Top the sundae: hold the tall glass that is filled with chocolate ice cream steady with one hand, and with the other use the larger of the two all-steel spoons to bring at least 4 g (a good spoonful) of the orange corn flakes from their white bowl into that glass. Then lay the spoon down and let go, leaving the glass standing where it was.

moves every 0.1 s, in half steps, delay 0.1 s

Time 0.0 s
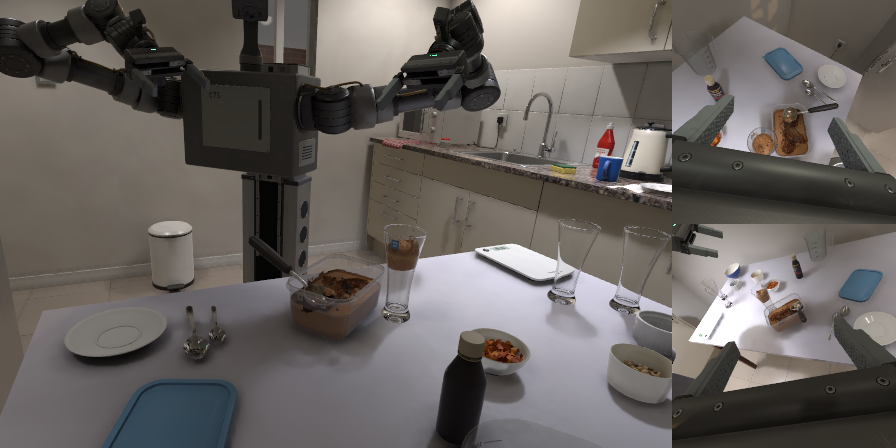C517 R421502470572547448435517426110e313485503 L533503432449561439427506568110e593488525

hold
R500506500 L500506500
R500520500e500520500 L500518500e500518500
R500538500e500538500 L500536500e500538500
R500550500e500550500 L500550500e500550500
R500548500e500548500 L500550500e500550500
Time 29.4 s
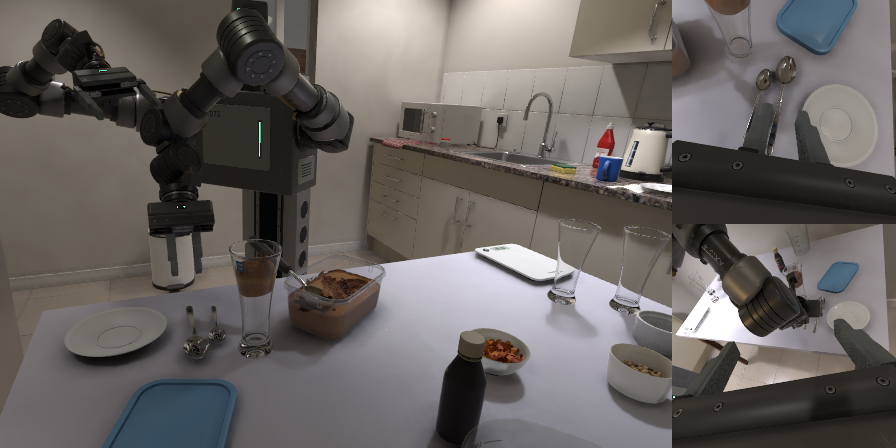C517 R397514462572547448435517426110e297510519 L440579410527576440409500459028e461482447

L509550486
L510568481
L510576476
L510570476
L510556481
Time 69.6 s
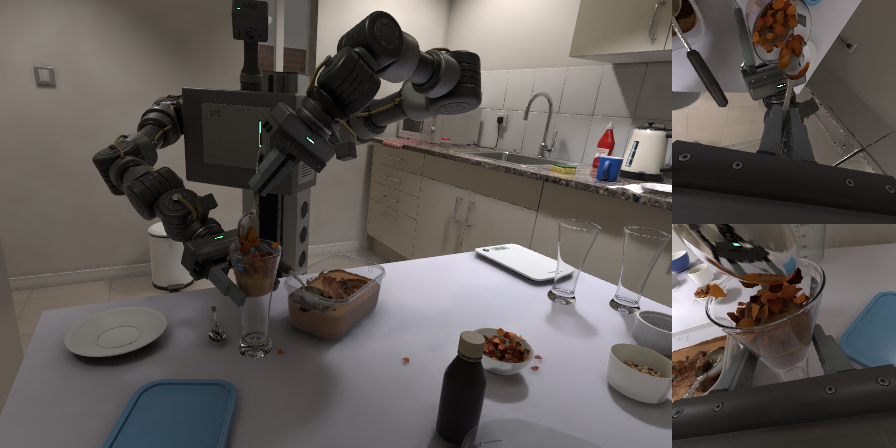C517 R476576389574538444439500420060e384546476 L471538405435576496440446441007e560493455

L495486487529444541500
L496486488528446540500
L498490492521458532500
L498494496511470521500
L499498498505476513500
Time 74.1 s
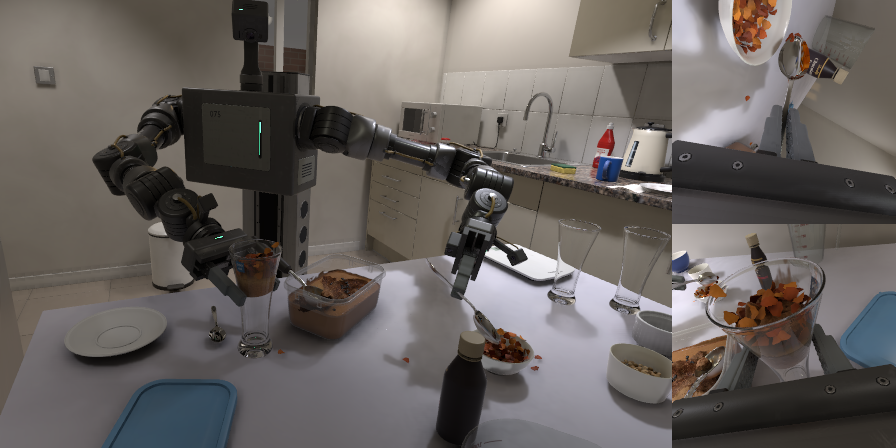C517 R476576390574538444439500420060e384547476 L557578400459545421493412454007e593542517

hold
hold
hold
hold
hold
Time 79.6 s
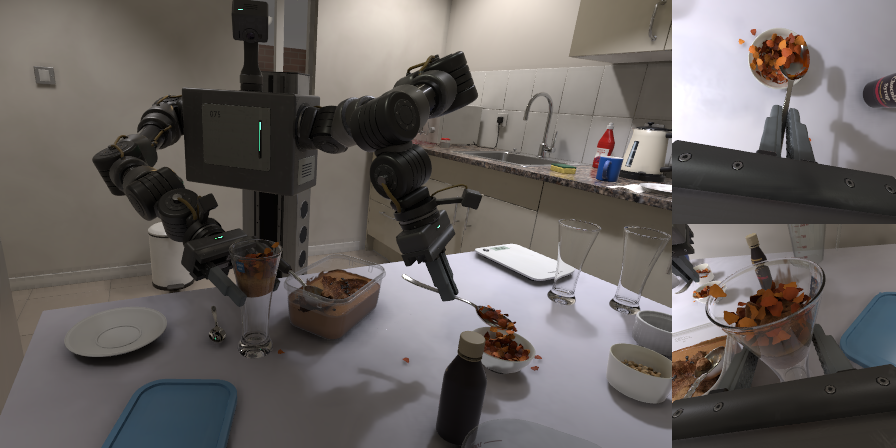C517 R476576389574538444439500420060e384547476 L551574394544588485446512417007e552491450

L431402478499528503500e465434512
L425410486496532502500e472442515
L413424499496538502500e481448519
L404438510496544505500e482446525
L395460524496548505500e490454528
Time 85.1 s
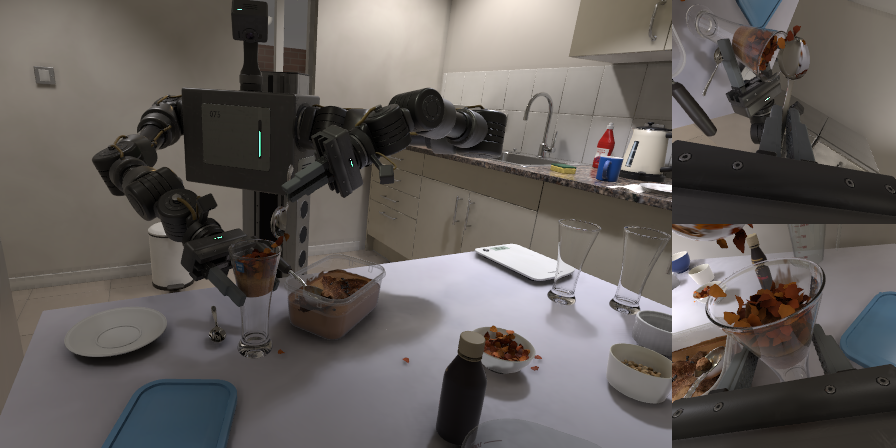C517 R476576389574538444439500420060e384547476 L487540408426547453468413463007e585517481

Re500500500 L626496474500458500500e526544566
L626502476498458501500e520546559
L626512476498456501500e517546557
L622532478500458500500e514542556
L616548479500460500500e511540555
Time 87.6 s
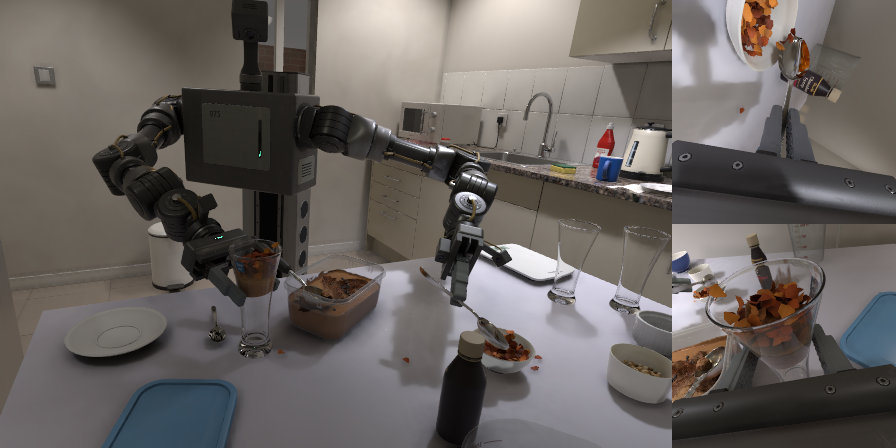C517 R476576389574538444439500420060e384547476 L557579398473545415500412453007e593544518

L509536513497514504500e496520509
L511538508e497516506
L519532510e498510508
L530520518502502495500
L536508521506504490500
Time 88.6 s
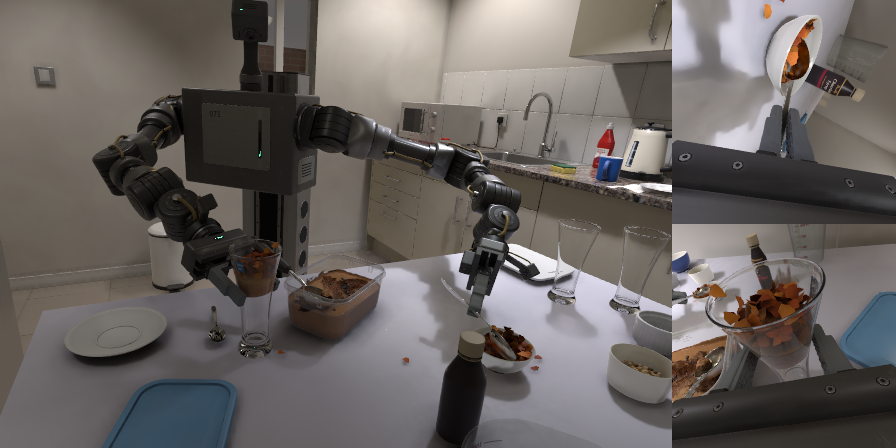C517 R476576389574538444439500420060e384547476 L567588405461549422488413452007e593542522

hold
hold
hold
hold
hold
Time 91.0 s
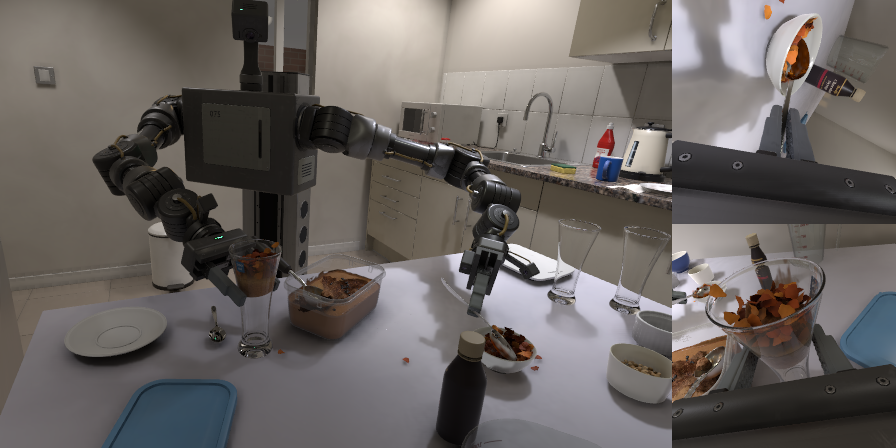C517 R476576389574538444439500420060e384547476 L567588405461549422487413452007e593542522

hold
hold
hold
hold
hold
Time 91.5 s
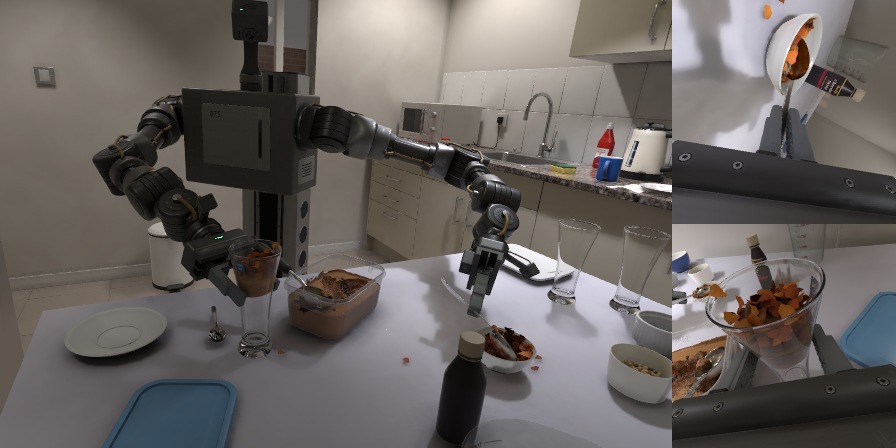C517 R476576389574538444439500420060e384547476 L567588405461549422487413452007e593542522

hold
hold
hold
hold
hold
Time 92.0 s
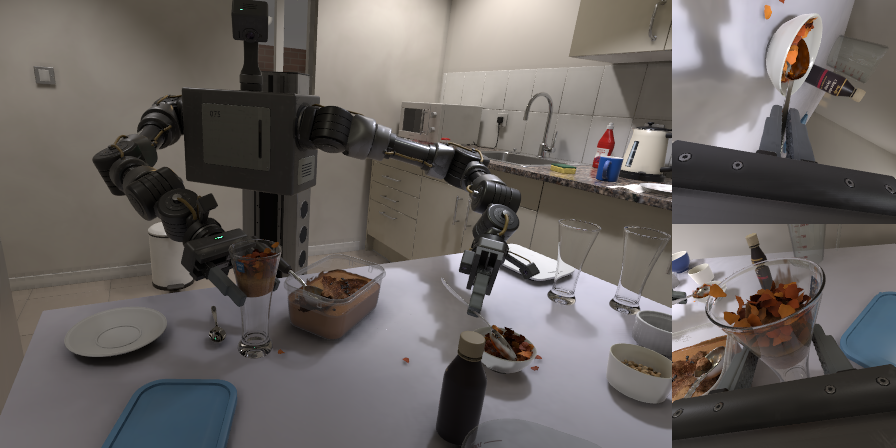C517 R476576389574538444439500420060e384547476 L567588405461549422487413452007e593542522

hold
hold
hold
hold
hold
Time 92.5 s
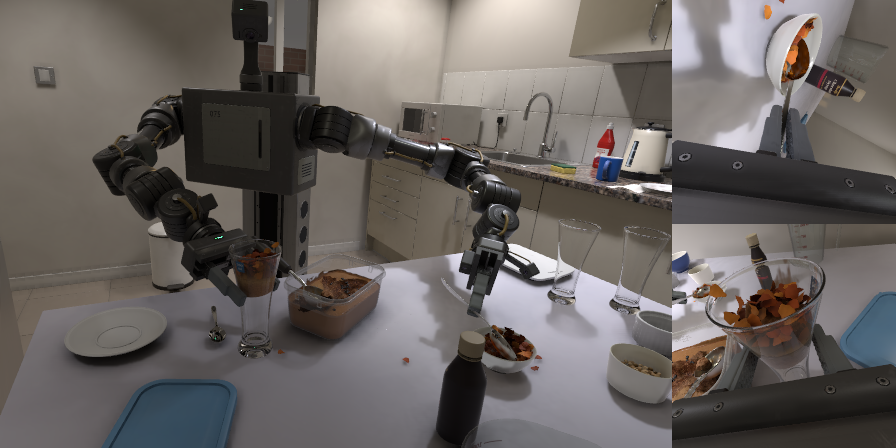C517 R476576389574538444439500420060e384547476 L567588405461549422487413452007e593542522

hold
hold
hold
hold
hold
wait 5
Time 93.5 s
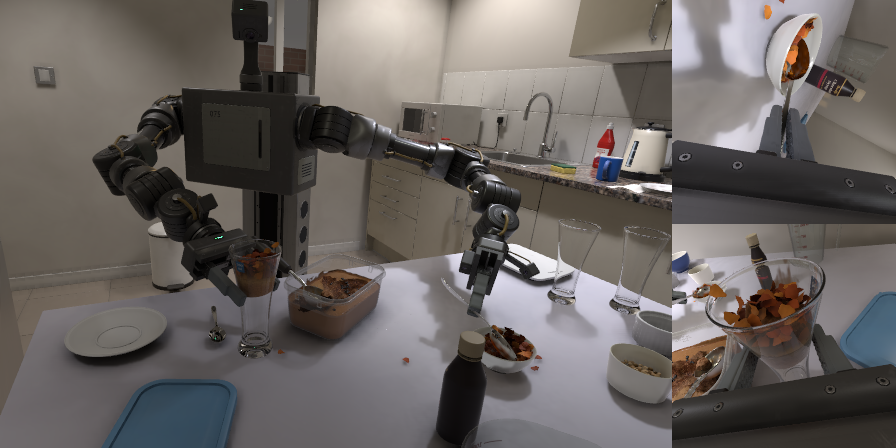C517 R476576389574538444439500420060e384547476 L567588405461549422487413452007e593542522

hold
hold
hold
hold
hold
hold
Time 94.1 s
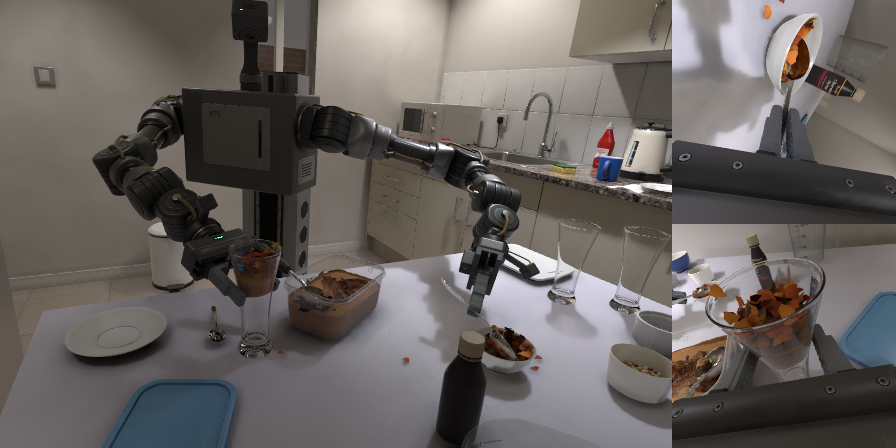C517 R476576389574538444439500420060e384547476 L567588405461549422487413452007e593542522

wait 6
L505498493503502496500
L506500490504504491500
L500500504508508480500
L493500522513512473500
L501498511516514467500
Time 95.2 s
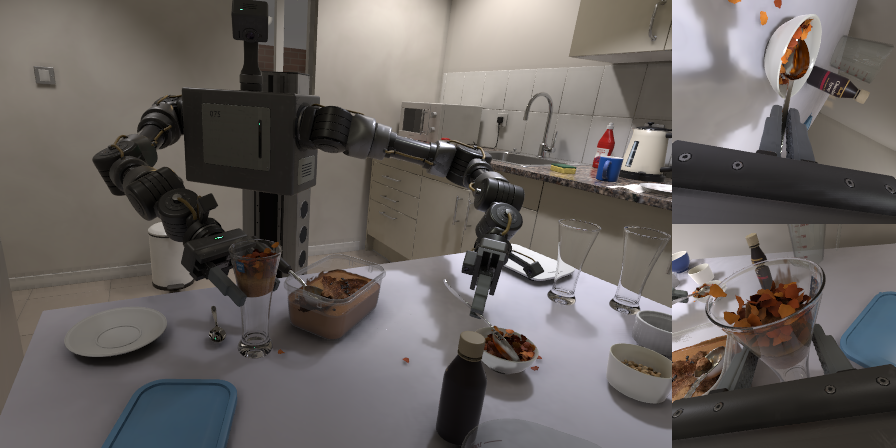C517 R476576389574538444439500420060e384547476 L568588404462554424481416450007e594539519

L510498490516514467500
L505500497516516467500
L498500517514514467500
L501498511514512470500
L508498489513512473500
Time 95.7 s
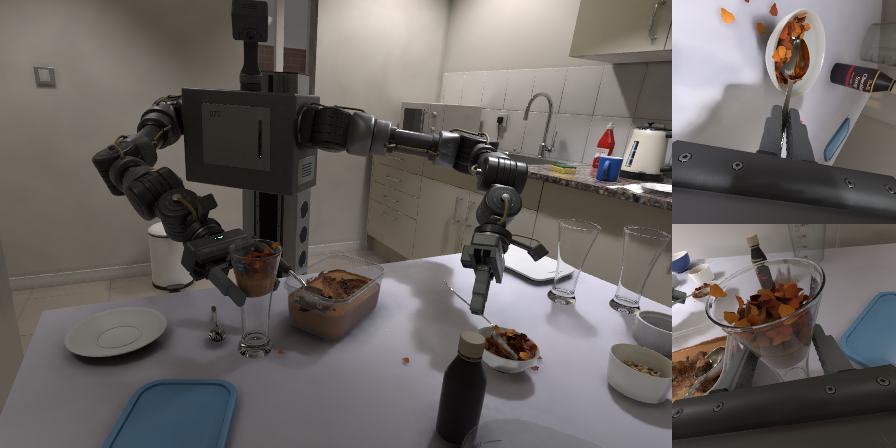C517 R476576389574538444439500420060e384547476 L568588406471572437453432444007e594531512

L502500495514512475500
L493502513512510476500
L498498510512510476500
L509498491512510476500
L503500494513512473500
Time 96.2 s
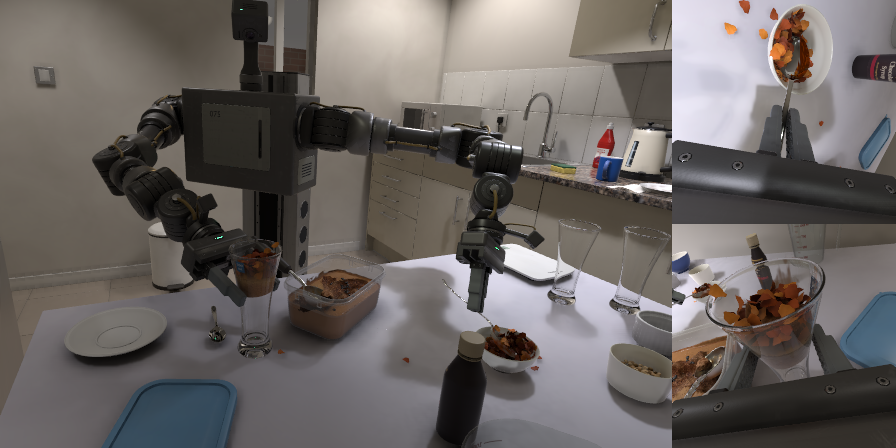C517 R476576390574538444439500420060e384547476 L569588407483583448435450443007e593526504

L493502513512512471500
L498502508513512468500
L508502489515514465500
L501506493517514464500
L490506512516514462500
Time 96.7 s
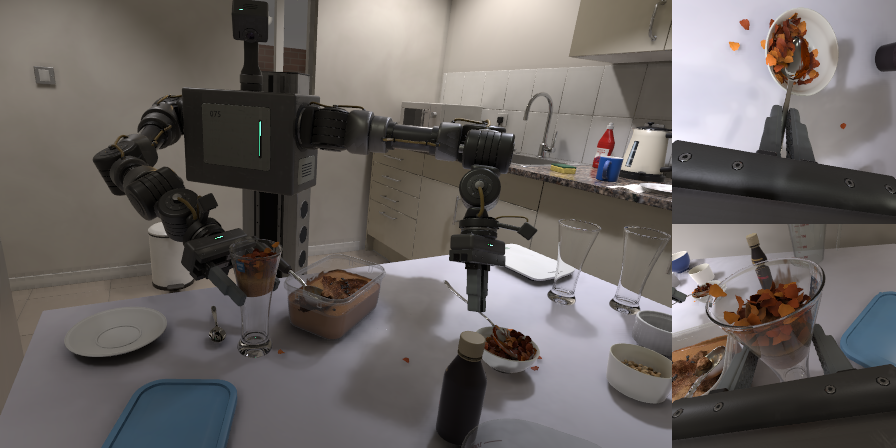C517 R476576390574538444439500420060e384547476 L570589406499591459419475446007e590523492

L490500515513514461500
L497492499512514462500
Re498500501 L497486490506510469500e474480451
Re498500501 L495482491502506478500e481472469
L493476495497502486500e486466482
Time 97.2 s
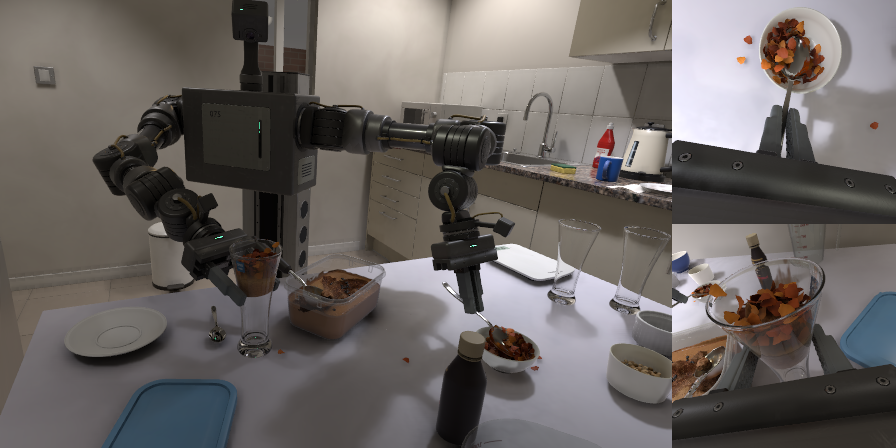C517 R476576390574538444439500420060e384547476 L568589407523592468411507455007e584520478

L493476499497502490500e489466488
L492478498496502493500
L494480497497500495500
hold
hold
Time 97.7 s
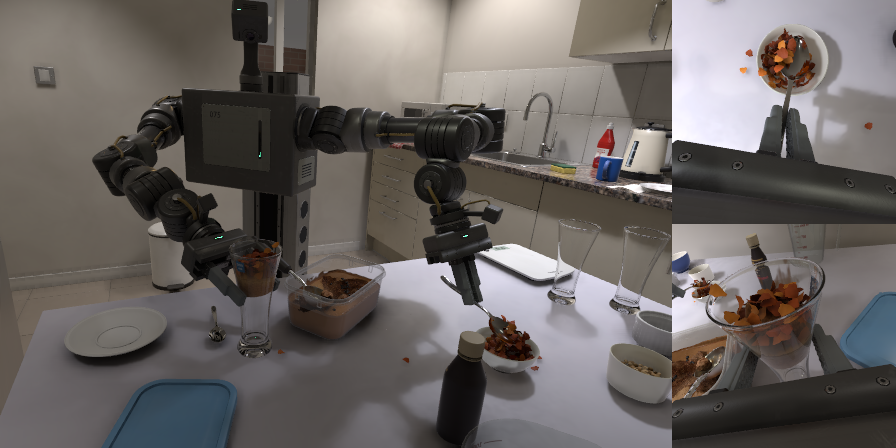C517 R476576390574537444439500420060e384547476 L567583406531589465411514456007e582513475

hold
hold
hold
hold
L491486496498502501500e496484497
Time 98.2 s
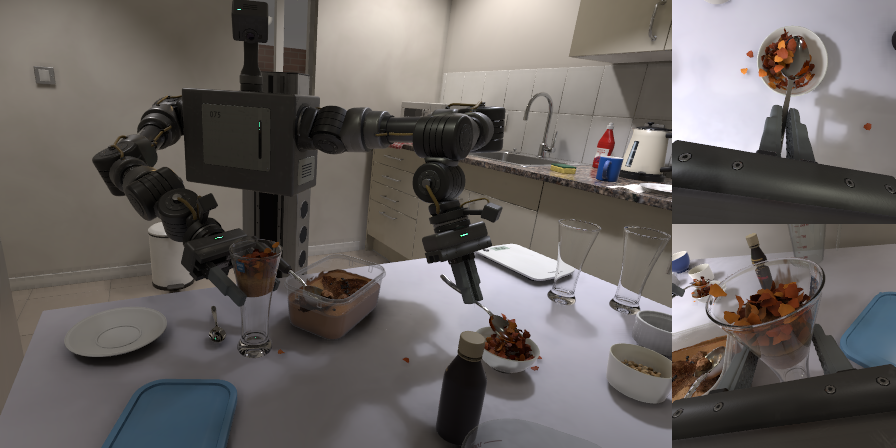C517 R476576389574538444439500420060e384547476 L567583405531588465411514456007e582513475

L482470491498504501500e492470493
L466442482498508501500e484448486
L453422475501510502500e473432478
L443404469499512503500e464422474
L440402468499512503500e461422478
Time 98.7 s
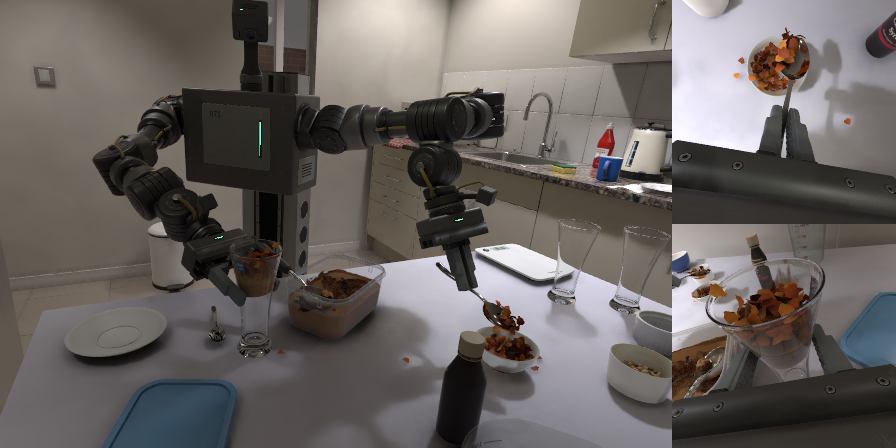C517 R476576389574538444439500420060e384547476 L561574402529588463409513460007e579504472

L433404472499512503500e457424480
L426410476499514503500e456428480
L411422486497518504500e457438482
L400438494497522504500e460448485
L389456509498524505500e461456487
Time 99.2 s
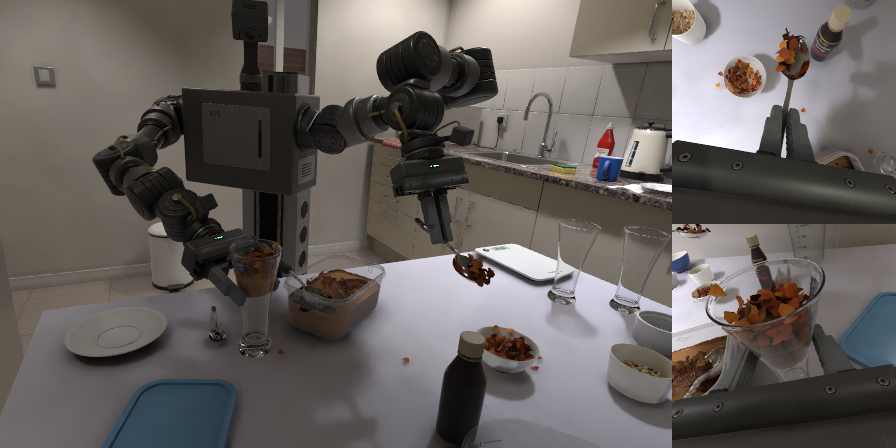C517 R476576389574537444439500420060e384547476 L544552396522589460405510470007e569486467

L385474518498524505500
L382490529498526505500
L382500533498526505500
L384506537498526505500e463476481
L382508538498526505500e457474480
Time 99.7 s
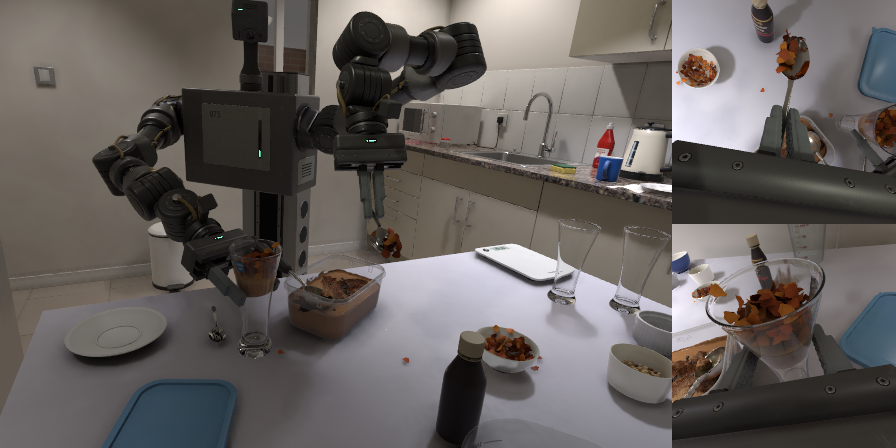C517 R476576389574537444439500420060e384547476 L516546400510588455401506490007e559478463

L382508538499526507500e452476478
L382508538499526507500e448478475
L384508537500524509500e444478475
L389504534504520512500
L419494518523506522500
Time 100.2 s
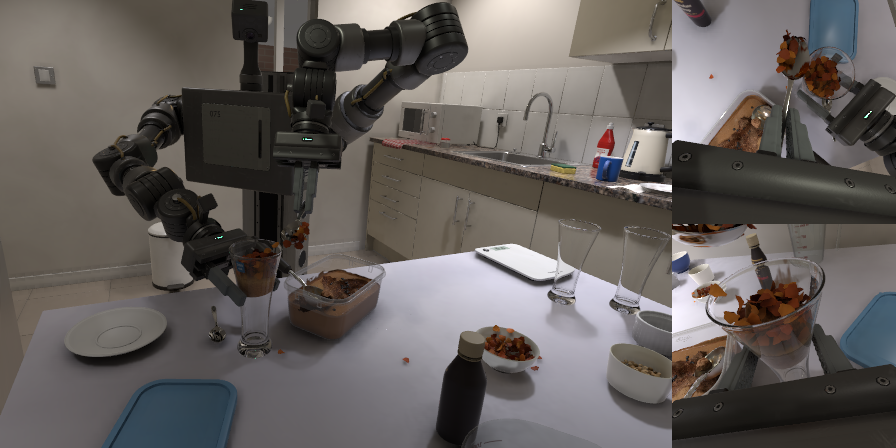C517 R476576389574537444439500420060e384547476 L488548409496588453401502512007e547471457

L453482500542490532500
L479474486556478538500
L487470484558476542500
L485470485556472541500
L484472486551468541500
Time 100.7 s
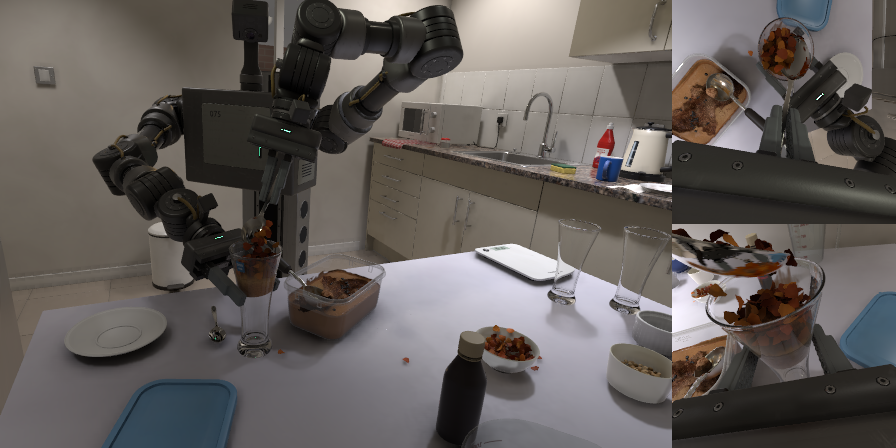C517 R476576389574538444439500421060e384547476 L475544409474595482403474500007e546475454

L487478489542460541500
L492484489536452542500e551552507
L495488491531446540500
L493488490531446540500
L492486489529446541500
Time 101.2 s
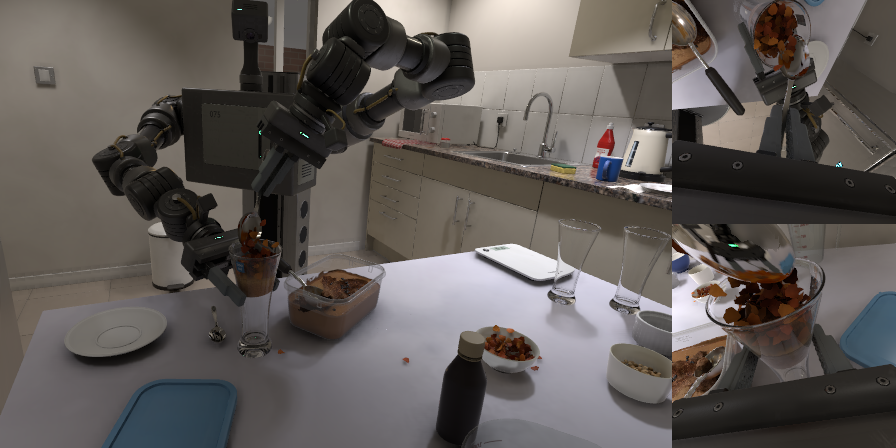C517 R476576389574538444439500421060e384547476 L473539406444583500426450456007e554486454

L493486488528446540500
L495486487530444539500
L495486487530446539500
L497490490522456533500
L499492494513466525500
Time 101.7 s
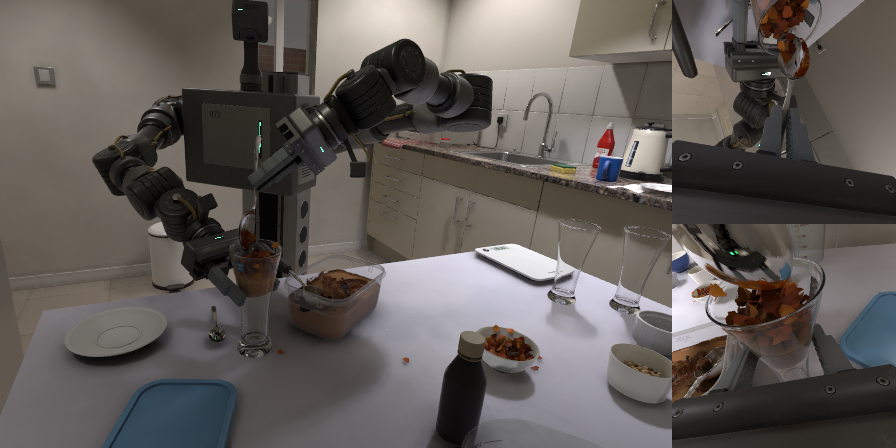C517 R476576389574538444439500420060e384547476 L471536403423562486474449418007e568502460

L499496498508474516500
L499498498507476512500
L499498498504480512500
L502498499503482510500
L500498500502486508500
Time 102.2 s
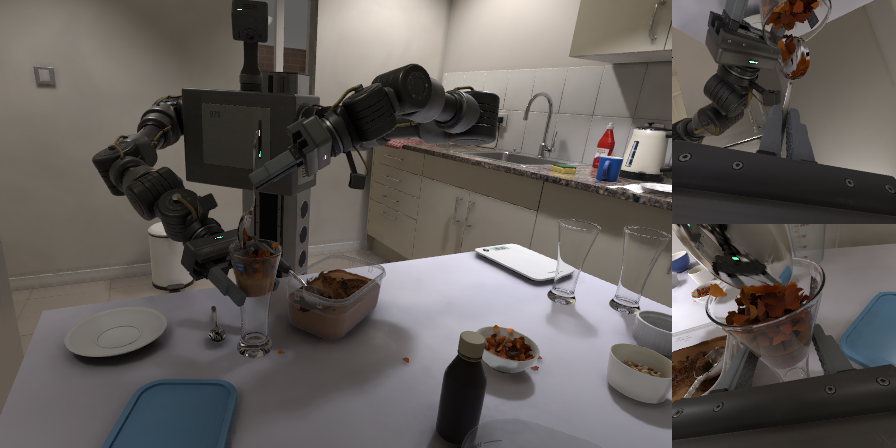C517 R476576389574538444439500420060e384547476 L471535401419551471502454411007e574508464

L500498500501490506500
hold
hold
hold
hold
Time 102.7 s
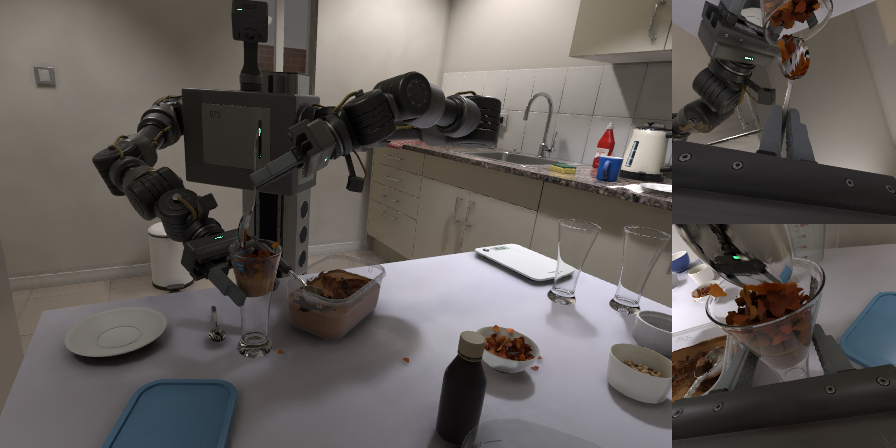C517 R476576389574538444439500420060e384547476 L471535401419548466511455411007e575510466

hold
hold
L502504504493498504500
L506508506485496510500
L512518510473494521500
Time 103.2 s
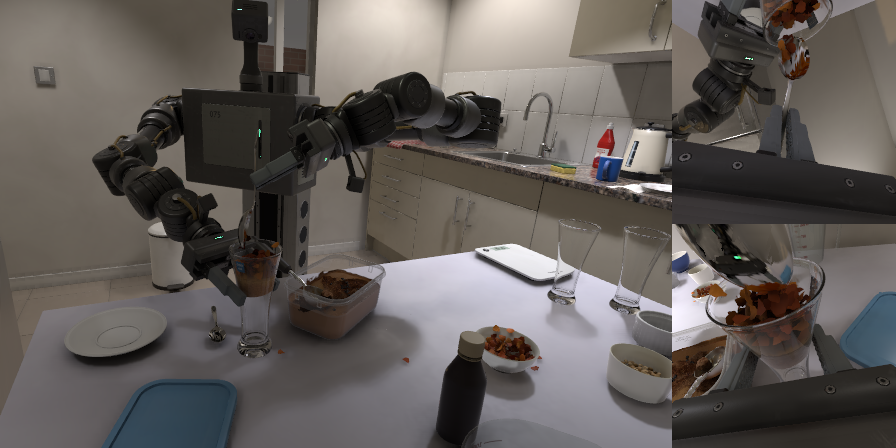C517 R476576389574538444439500420060e384547476 L471535401419547465511454412007e575510466

L516522514462492531500
L521526518456490537500
L524524519456490537500
L519518515464492530500
L514512509475494520500
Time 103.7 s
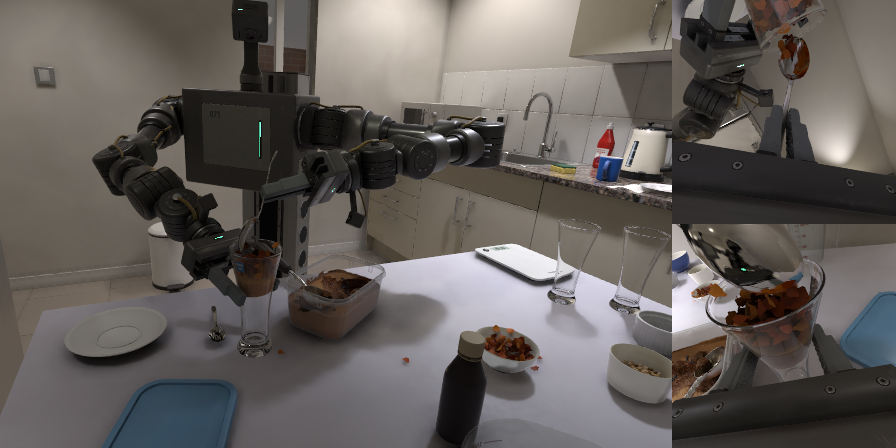C517 R476576390574538444439500421060e384547476 L475541404414514450530435430007e584522478

L506504506488496511500
hold
hold
hold
hold
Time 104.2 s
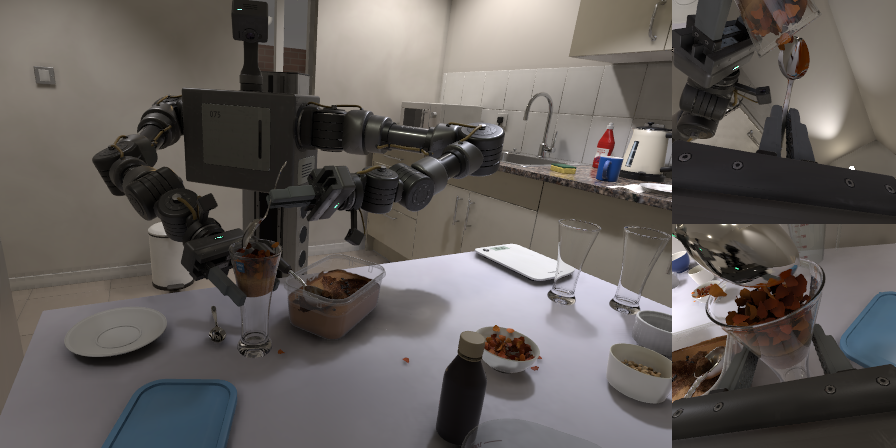C517 R476576390574538444439500420060e384547476 L477542406415500447538431439007e584524479

L500500500
hold
L498500501497502499500
L497498504495504491500
L496498505491508482500
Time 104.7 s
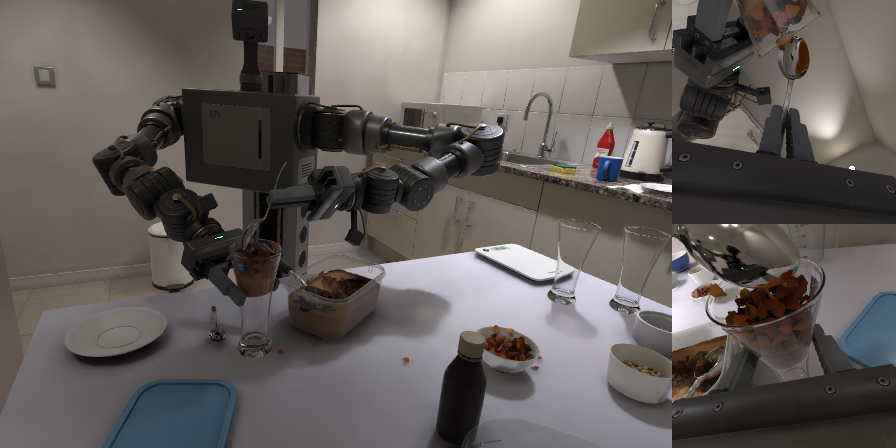C517 R476576390574538444439500420060e384547476 L477542406415500447538430439007e584524479

L493496508484514465500
L490494512476520451500
L490494515471524441500
L490494515469526437500
L491494514469526437500e481460472
